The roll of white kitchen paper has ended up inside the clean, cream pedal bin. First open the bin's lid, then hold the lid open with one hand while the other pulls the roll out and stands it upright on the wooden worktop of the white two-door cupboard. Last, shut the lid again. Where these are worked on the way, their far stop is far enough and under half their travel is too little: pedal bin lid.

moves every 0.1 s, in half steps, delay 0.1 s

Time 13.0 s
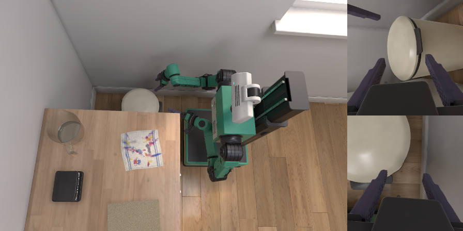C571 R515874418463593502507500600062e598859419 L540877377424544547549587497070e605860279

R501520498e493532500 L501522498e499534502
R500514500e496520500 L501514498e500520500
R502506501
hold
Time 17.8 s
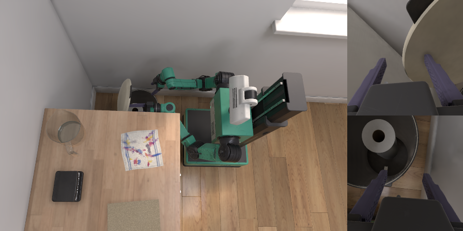C571 R509882414464593498496500600062e594863420 L474849367400505496499558581067e576859312

R487508490501492503500 L480522471534488498500
R486508489500492500500 L481522470535488496500
R481510488500492500500 L480522471534490495500
R478514486499490502500 L479522473533490497500
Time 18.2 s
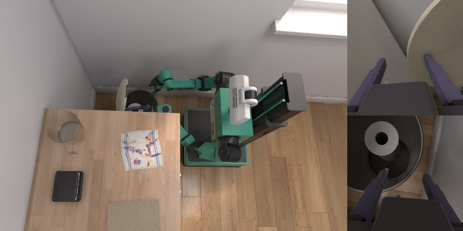C571 R505885412463593496490500600062e592863420 L469855360401510488492532594067e576858314

R463524480501484503500 L480518476527490498500
R451534472501476503500 L481514481520492498500
R448534470501476503500 L487508490513496498500
R454530472499478502500
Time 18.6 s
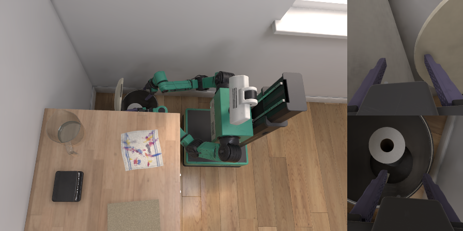C571 R495892407463593491476500597062e587861419 L465858356402514485487517598067e574857315

R471518482499486502500 L501498498
hold
hold
R501498498501500503500
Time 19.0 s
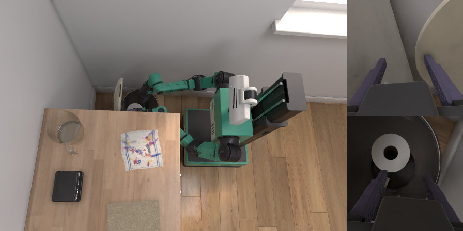C571 R492894405464592488470500595062e584860419 L465858356402514485487517598067e574857315

hold
hold
R492512497502496497500
R482528491504492490500
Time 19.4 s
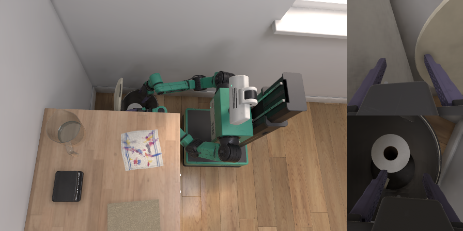C571 R491895405464592488468500595062e583860419 L465858356402514485487517598067e574857315

R472546485507488485500
R464558482509486482500
R461562483507484481500
R462560481509484482500
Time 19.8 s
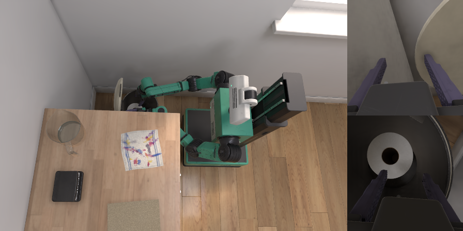C571 R484907401478597490459500591062e571854414 L465858356402514485487517598067e574857315

R469550486507486485500
R477534491506490490500
R489516495
R497502498
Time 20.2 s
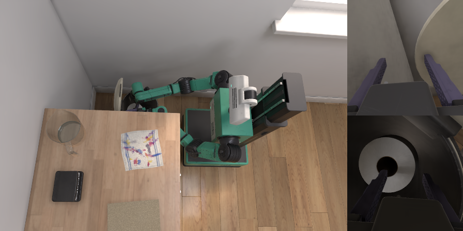C571 R479916399487599493452500588062e560845406 L465858356402514485487517598067e575857315

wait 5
R500496500
hold
hold
hold
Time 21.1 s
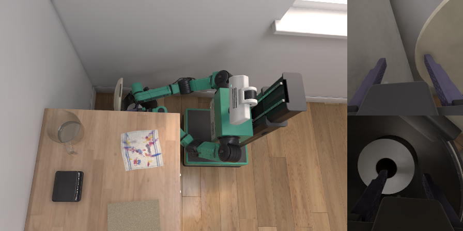C571 R478916399486599493452500588062e560846406 L465858356402514485487517598067e575857315

Re497496508
Re497490524
Re495484535
Re491478537
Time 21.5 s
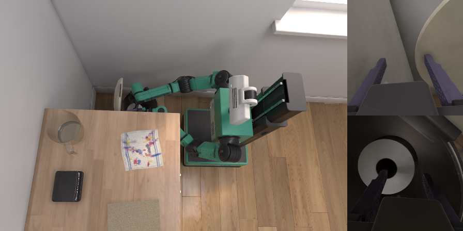C571 R478916399486599493452500588062e560845409 L465858356402514485487517598067e575857315

Re490474536
Re488472530
Re486468527
Re486464522
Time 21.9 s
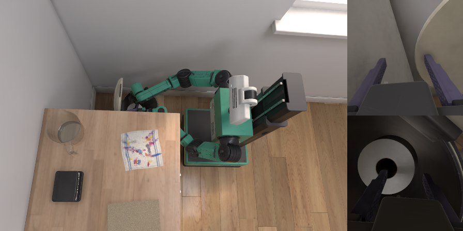C571 R478916399486599493452500588062e557838418 L465858356402514485487517598067e575857315

Re485464517
Re484462511
Re482462506
R503498499e482458503
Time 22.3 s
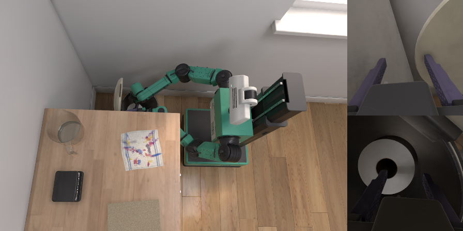C571 R478916399486599493452500588062e554830421 L465858356402514485487517598067e575857315

Re482460496
Re482464491
Re483464485 Le494498494
Re482466480
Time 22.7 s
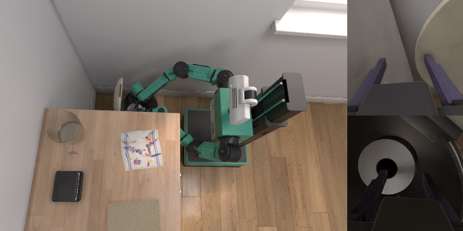C571 R478916399486599493452500588062e551823421 L465859356402514485487517598067e575857315

Re482470475
Re485472472
Re487474468
Re488480467
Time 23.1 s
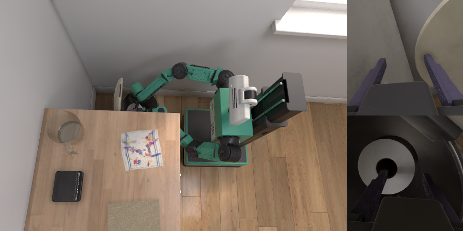C571 R478916399486599493452500588062e547814415 L465858356402514485487517598067e574857314

hold
R503498499
hold
hold
R503508499500504500500
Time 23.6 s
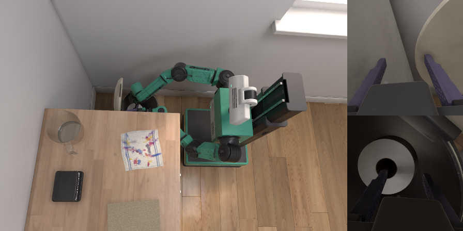C571 R478916399486599493452500588062e547813413 L465858356402514485487517598067e574857314

R501518498499508502500
R499530497499512502500
R499538497499514502500e509544489
R500542500500516504500e510548492
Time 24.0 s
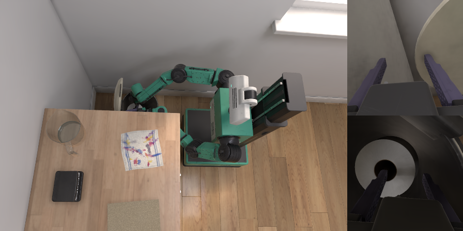C571 R478921399485599493458500591062e547819411 L465858356402514485487517598067e574857314

R500542500500518504500e511548486
R499534497498514503500e513542480
R501524498499510502500e510534480
R500510500
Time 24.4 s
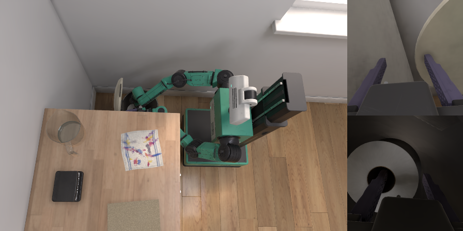C571 R478929399483598494468501595062e549826408 L465859356402514485487517598067e574857314

hold
R502498501
R502498501499500502497
hold
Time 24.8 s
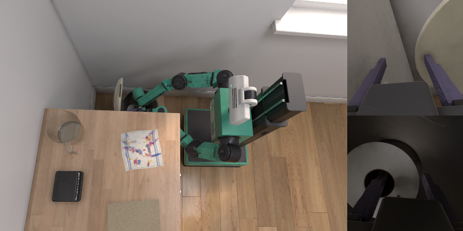C571 R478930399482598494470500595062e550829407 L465858356402514485487517598067e574857314

R503496499502500501497
R503496499502500501497
R503496499500500500500
R502496501500500500497
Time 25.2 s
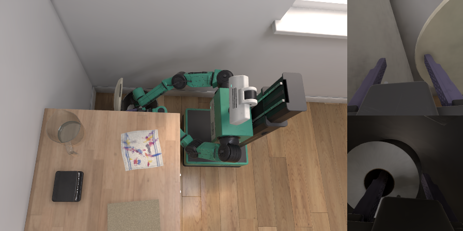C571 R478930399482598494470500595056e550828408 L465858356402514485487517598067e574857314

hold
R501498498500500500497
hold
R503498499500500500497
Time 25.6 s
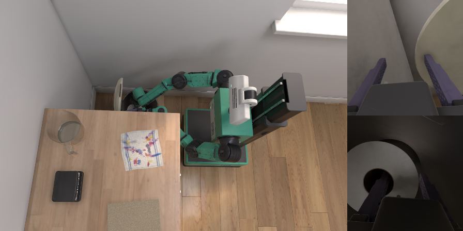C571 R478930399482598494470500595051e550828407 L465858356402514485487517598067e574857314

hold
R502496501500500500497
hold
R503498499500500500497
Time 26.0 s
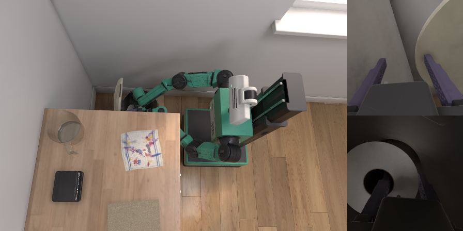C571 R478930399482598494470500595045e550828407 L465858356402514485487517598067e574857314

hold
R503496499500500500497
hold
R502496501502500501497
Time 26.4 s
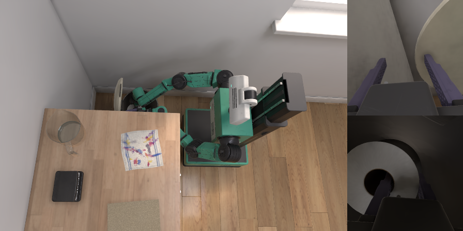C571 R478930399482598494470501595039e550828407 L465858356402514485487517598067e574857314

R503498499
R501498498500500500497
hold
R503498499500500500497
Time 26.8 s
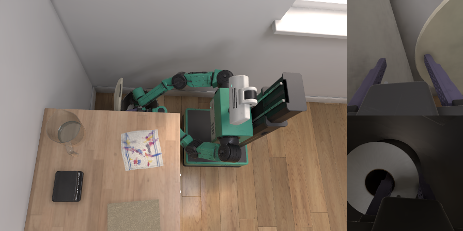C571 R478930399482598494470500595037e550829407 L465858356402514485487517598067e574857314

R503496499500500500497
R503482499500498500497
R500464500500494500497e495472535 L500498500
R498440499500488500497e494464548 L500496500
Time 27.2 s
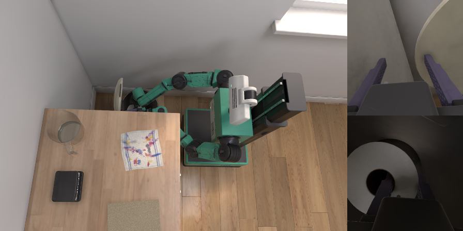C571 R478928399482598494469500595036e549825411 L465859356402514485487517598067e574857314

R498422496501486498497e498454548 L500496500
R498406496502484497497e497444538 L500496500
R497396498500484496497e499442532 L500496500503502499500
R498390496499484497497e501438529 L501498498
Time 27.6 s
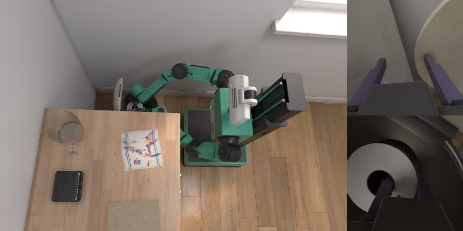C571 R477912398485599494459499591034e549813420 L464858357402514485487517598067e574857314

R499390497499488497497e504442524 L501500498500500500500e501500498
R501390498499492497497e505446519
R501392498499498497497e511446516
R501390498500500500497
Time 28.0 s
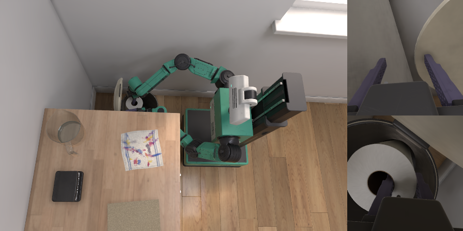C571 R476889398487599493452500588034e551800426 L464858356402514485488516598067e574857314

R503390499500500500497 L501496498
R503390499500500500497
R502390497500500500497
R502390497498500499497e509458494 L500498500
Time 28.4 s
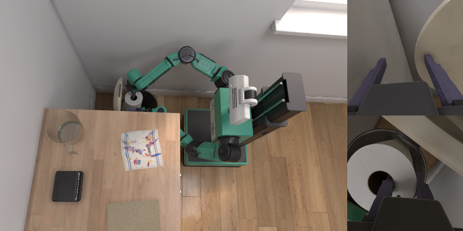C571 R477866398486599493452500588033e554791428 L464858356402514485488516598067e574857314

R503392499498502499497e508460491
R504394500500508500497e510464492
R507396504501514503497e511462493 L501498498
R512398507501524503497e517460496
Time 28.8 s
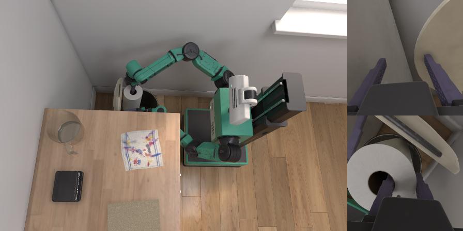C571 R477843398486599493455500589033e557782427 L464858357402514485488516598067e573857314

R514402511500532504497e519462500
R516404512500536504497e518464497 L501498498
R518406513500538504497e517466492
R516404512500538504497e516466486
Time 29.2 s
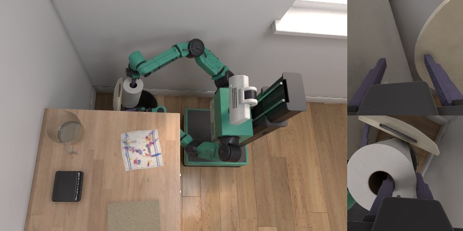C571 R480822401482598497477499597032e561774427 L464858356402514485488516598067e573857314

R516404512500538504497e514466481
R516404512500536504497e513466475
R518404513500536504497e511466467
R518404513500538504497e509470459
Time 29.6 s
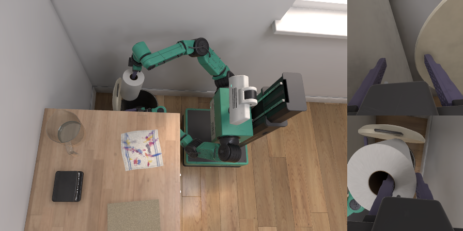C571 R483802404480598502505499600032e564766422 L464858356402514485488516598067e573856314

R516406512501536506497e504476451 L500498500
R514424508500528504497 L499494506494504499500
R511448505500520504497 L499490513484508495500
R505472503501510503497 L499486521476512492500
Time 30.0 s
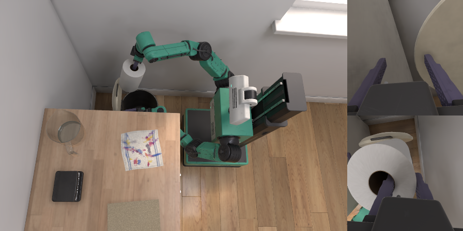C571 R487785407478597507529500596032e564762413 L464858357402515487490520597067e573856315

R502488501502504501497 L500482526472514492500
R501496498500500500497 L499480528468516492500
R503498499500500500497 L498482529468516492500
R503498499500500500497 L498482529468516492500
